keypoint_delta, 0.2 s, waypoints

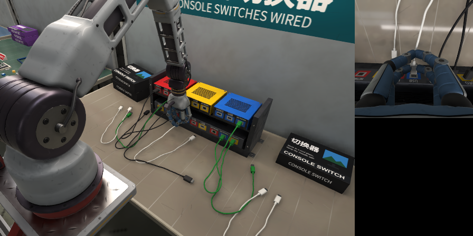R 18 602 786, 2 100 0, -84 2 55, 0, tips 19 -1 146, 18 8 147, -18 12 145, -18 -14 145. Base. Camera 1481, 1 59 80, 100 -2 0

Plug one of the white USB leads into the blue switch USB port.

R500507500500501500500501500t500538467i500448449m500451458r500549459
